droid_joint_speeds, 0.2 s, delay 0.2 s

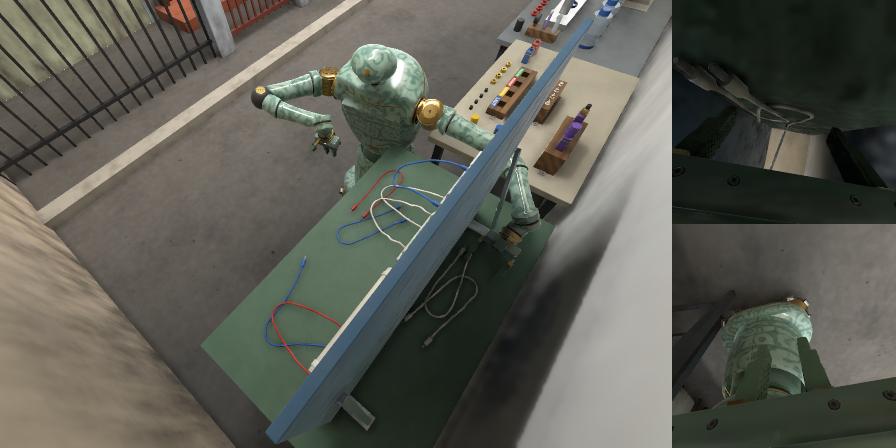R joints 120 41 -105 144 122 -92 129, 341 -141 734, -17 0 -98, -1 -100 0, 30. L joints 77 86 -53 62 149 -60 137, 625 641 837, 79 -26 -55, 32 95 1, 101. Torso joints 95. Base. Camera 1210 487 1859, -41 -31 -86, -52 85 -6

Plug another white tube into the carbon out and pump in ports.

[0.00, 0.00, 0.00, 0.00, 0.00, 0.00, 0.00, 0.73, -0.07, -0.02, -0.03, 0.04, 0.01, 0.19, -0.08, 0.09, 0.000, 0.000, 0.000, 0.00]
